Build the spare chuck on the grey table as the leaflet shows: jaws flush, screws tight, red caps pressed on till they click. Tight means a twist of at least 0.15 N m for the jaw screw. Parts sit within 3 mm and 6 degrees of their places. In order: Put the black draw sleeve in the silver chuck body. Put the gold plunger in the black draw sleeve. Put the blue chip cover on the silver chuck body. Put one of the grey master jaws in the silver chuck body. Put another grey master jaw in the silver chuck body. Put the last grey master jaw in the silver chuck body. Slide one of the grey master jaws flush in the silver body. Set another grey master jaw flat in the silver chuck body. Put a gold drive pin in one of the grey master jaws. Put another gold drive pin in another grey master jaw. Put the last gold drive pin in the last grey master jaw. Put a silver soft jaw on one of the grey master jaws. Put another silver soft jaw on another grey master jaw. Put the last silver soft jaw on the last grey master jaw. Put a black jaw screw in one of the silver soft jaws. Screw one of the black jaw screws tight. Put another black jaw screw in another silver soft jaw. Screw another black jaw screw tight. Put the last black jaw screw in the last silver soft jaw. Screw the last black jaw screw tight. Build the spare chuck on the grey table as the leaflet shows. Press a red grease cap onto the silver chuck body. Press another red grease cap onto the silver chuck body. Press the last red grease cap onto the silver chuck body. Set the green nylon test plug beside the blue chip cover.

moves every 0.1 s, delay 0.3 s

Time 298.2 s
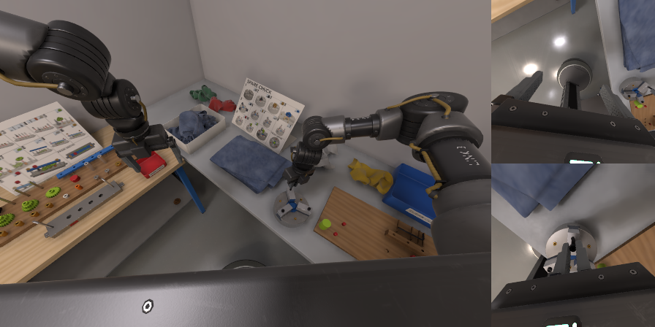C554 R549654339500600500593500538012e602557329 L434597325500600500596500528110e385498300

R500506500
R500506500
R500506500
R500505500
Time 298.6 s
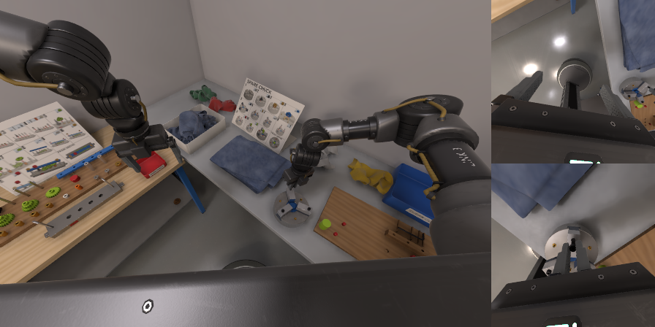C554 R549656339500600500593500538012e602558328 L434597325500600500596500528110e385498300

R500506500
R500506500
R500506499
R500505499
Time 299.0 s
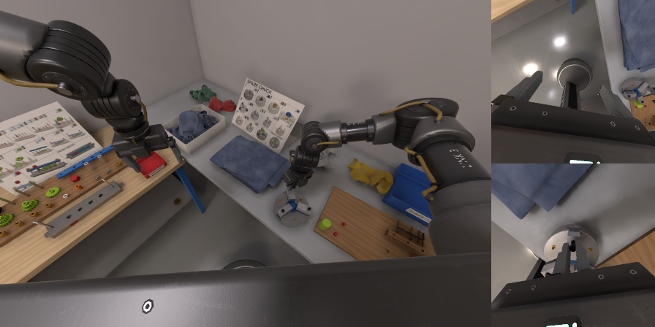C554 R550659339500600500593500538012e602560328 L434597325500600500596500528110e385498300

R500506500
R500506500
R500500500
hold
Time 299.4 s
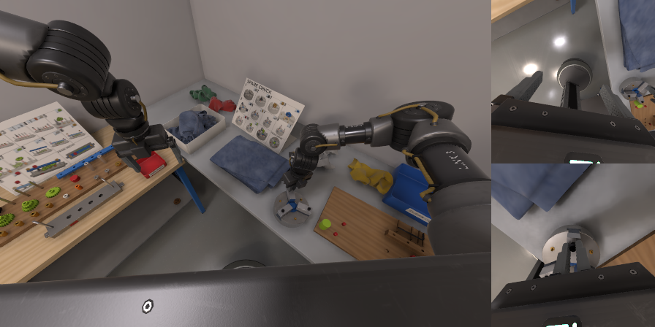C554 R550661339500600500593500538012e601562328 L434597325500600500596500528110e385498300

hold
hold
hold
hold
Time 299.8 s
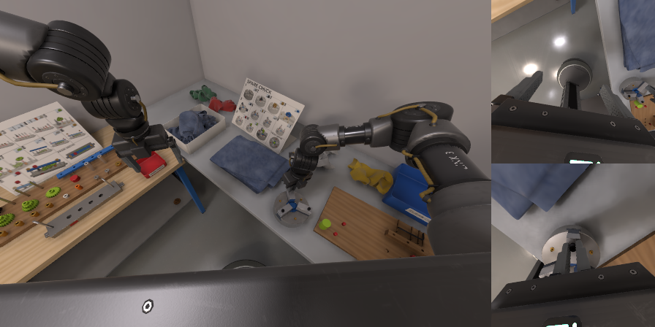C554 R550661339500600500593500538012e601562328 L434597325500600500596500528110e385498300

R499500501500504500500
R499500501500524500500
R500500500500547500500
R500500500500560500500
R500500500500562500500
R500500500500562500500e503507497
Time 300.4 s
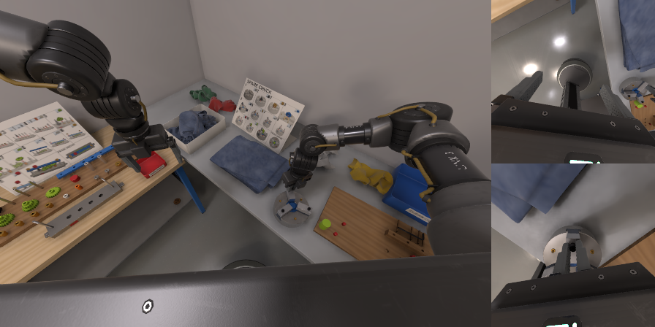C554 R549661339500600500597500526012e601563328 L434597325500600500596500528110e385498300

R500500500500561500500
R500500499500561500500e500500500
R500500499500561500500e500497501
R500500499500562500500
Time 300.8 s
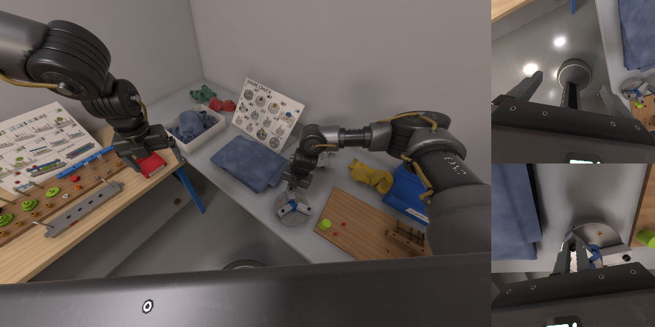C554 R550662339500600500582500442012e603567326 L434597325500600500596500528110e385498300

R499500499500563500500e499502500
R500500499500562500500e500500500
R500500499500561500500
R500500499500562500500e500500500
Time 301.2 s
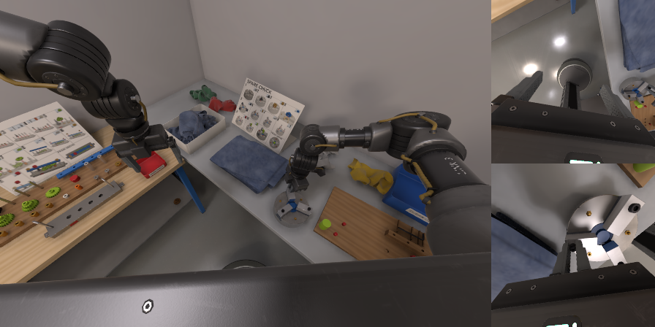C554 R550662339500600500508500400012e603567326 L434597325500600500596500528110e385498300

R500500500500563500500e500497501
R499500500500563500500
R499500499500558500500e502505498
R500500499500538500500
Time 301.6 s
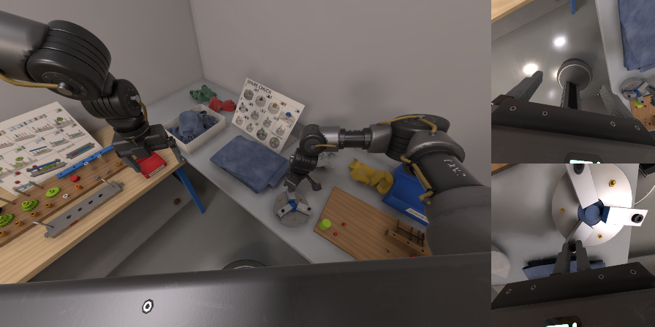C554 R550662339500600500421500439012e603567326 L434597325500600500596500528110e385498300

hold
hold
hold
R500500499500500500510
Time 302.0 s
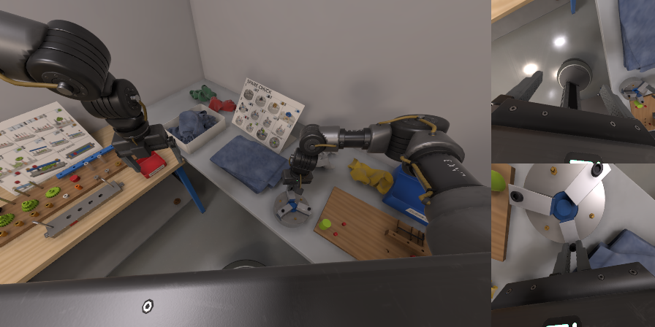C554 R550662339500600500400500501012e603569326 L434597325500600500596500528110e385497300

R500500499500496500509
R500498500500476500500
R500496500500453500500
R499496500500440500500e498488504
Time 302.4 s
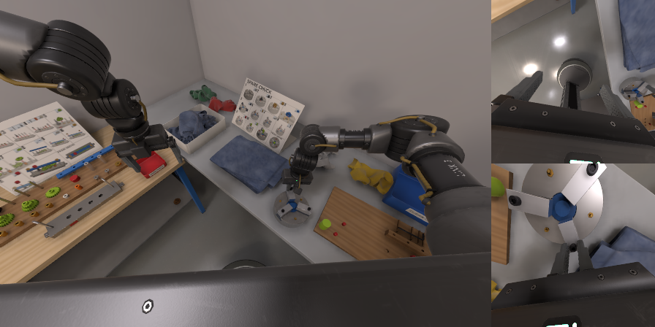C554 R550662339500600500400500500022e603569326 L434597325500600500596500528110e385497300

R499498500500438500500e497488504
R500499501500439500500
R501500501500439500500
R501500500500439500500e496489504
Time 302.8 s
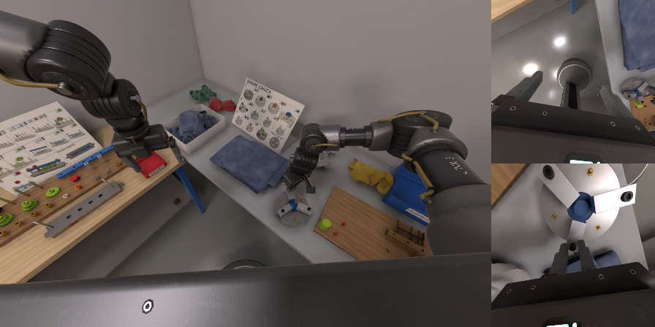C554 R549661339500600500428500431021e602565327 L434597325500600500596500528110e385498300

R500500500500438500500
R500499500500438500500
R499500499500438500500
R500500499500439500500e494489504
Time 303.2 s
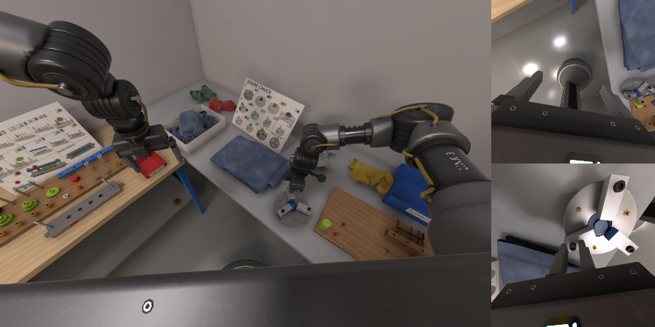C554 R550661339500600500507500400021e601561328 L434597325500600500596500528110e385498300

R500500500500438500500
R500499501500438500500
R500500500500438500500
R500499500500438500500e495489503
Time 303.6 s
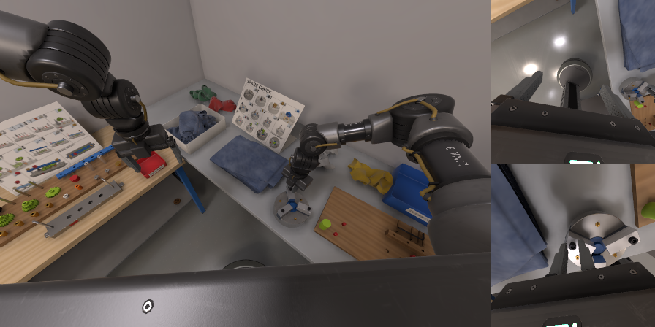C554 R549661339500600500582500443021e599557330 L434597325500600500596500528110e385497300

R500500499500438500500e496494502
R500499500500439500500e500499500
R501500500500438500500
R501500500500438500500e500499500
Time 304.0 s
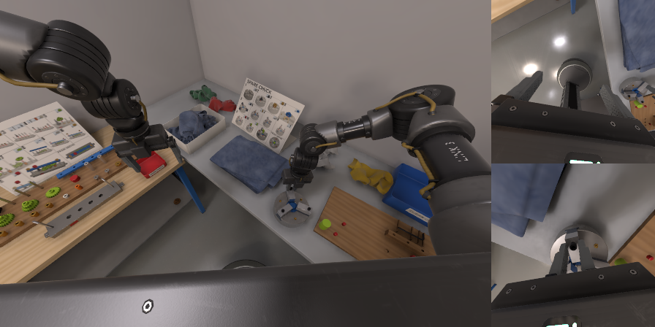C554 R549661339500600500599500516021e597554331 L434597325500600500596500528110e385498300

R500500500500438500500
R500500499500438500500e500500500
R500500500500438500500e503501499
R500500500500439500500
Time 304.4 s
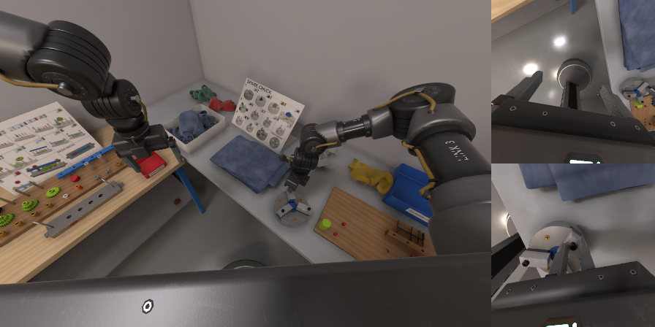C554 R549661339500600500550500587021e597553331 L434597325500600500596500528110e385498300

R500500500500439500500e502502499
R500500500500439500500
R500500500500442500479
R500499500500463500500
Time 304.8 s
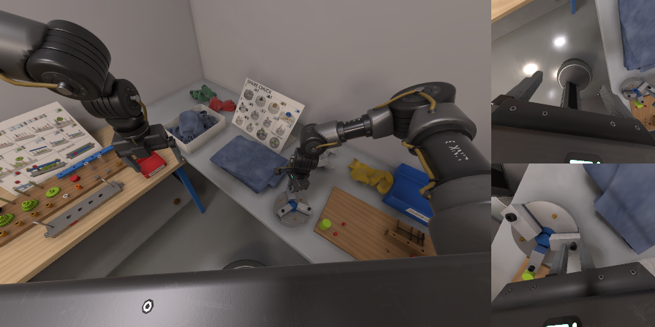C554 R550660339500600500465500594021e597553331 L434597325500600500596500528110e385497300

R500500500500485500500
R500500500
hold
R500500500500500500500
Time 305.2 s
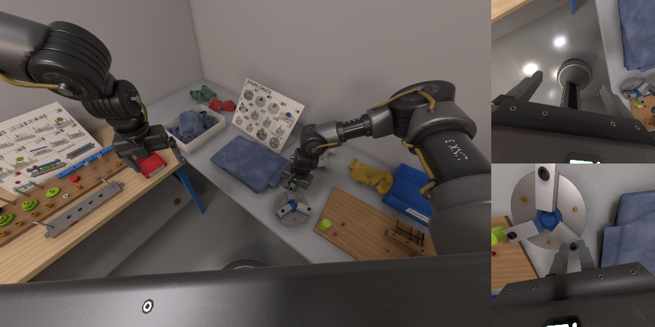C554 R550661339500600500415500552014e597552331 L434597325500600500596500528110e385498300

R500500500500504500500
R500500500500525500500
R500500500500547500500
R500500500500560500500
R500500500500562500500
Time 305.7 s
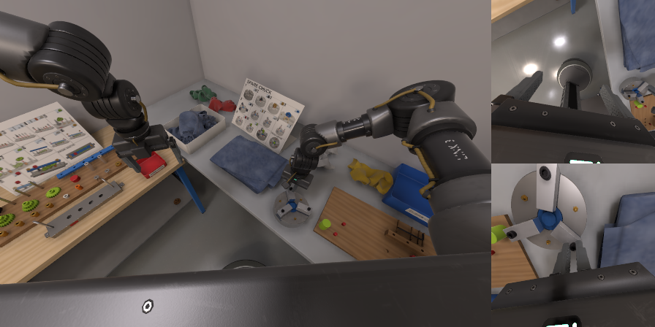C554 R549661339500600500417500556012e597553331 L434597325500600500596500528110e385498300

R500500500500561500500
R500500500500562500500
R500500499500562500500e505508497
R500500499500562500500
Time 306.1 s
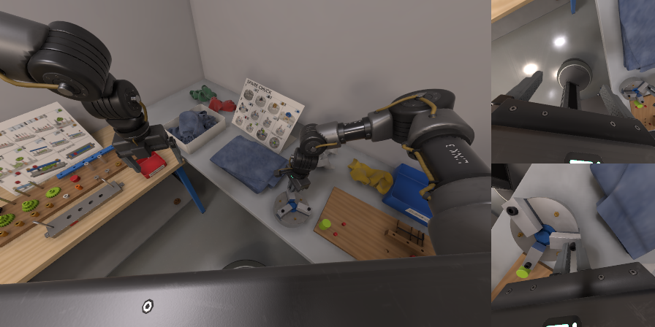C554 R549661339500600500487500599012e599558329 L434597325500600500596500528110e385498300

R500500499500562500500
R500500499500562500500
R500500499500563500500e503509497
R500500499500562500500
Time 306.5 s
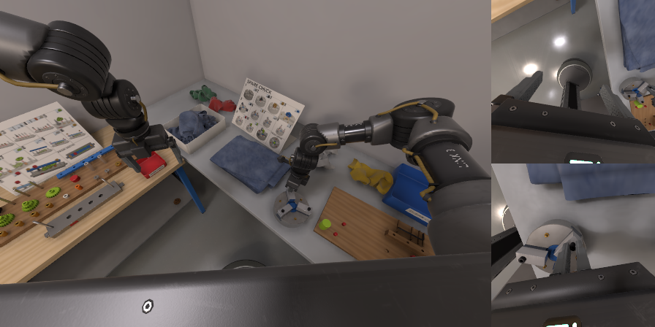C554 R550661339500600500568500573012e601562328 L434597325500600500596500528110e385498300

R499500500500562500500
R499500500500562500500
R499500500500563500500e502505498
R500500499500563500500e499497501
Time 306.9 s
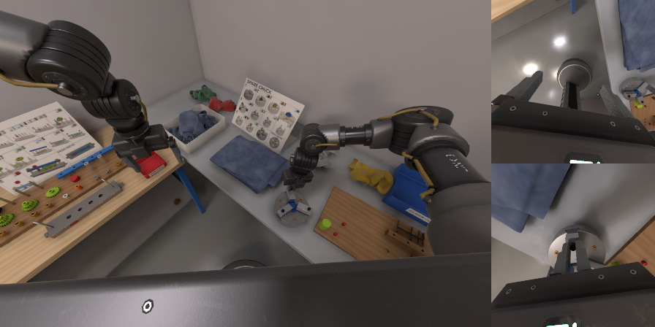C554 R550661339500600500600500503012e602564327 L434597325500600500596500528110e385498300

R500500500500562500500
R499500500500562500500e500501500
R499500500500562500500e500497501
R499500500500562500500
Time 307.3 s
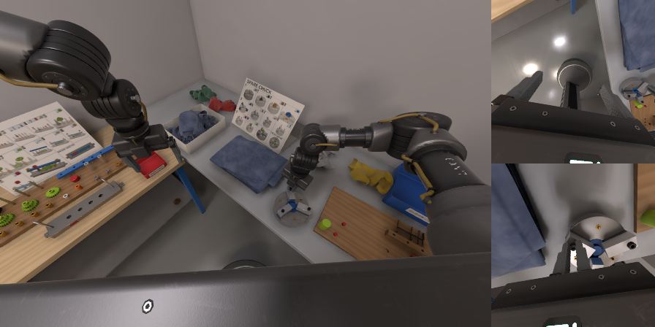C554 R550661339500600500565500424012e603567326 L434597325500600500596500528110e385498300

R499500500500563500500e501503499
R499500500500563500500e499498501
R500500500500562500500
R500500500500561500500e502504498
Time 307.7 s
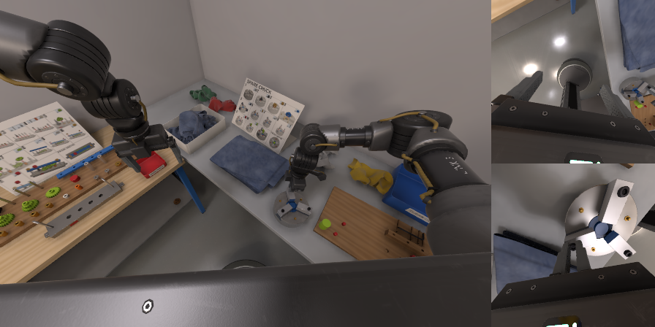C554 R550661339500600500483500402012e603567326 L434597325500600500596500528110e385498300

R500500500500562500500
R500500501501558500500
R500500501501538500500
R500500500500515500500
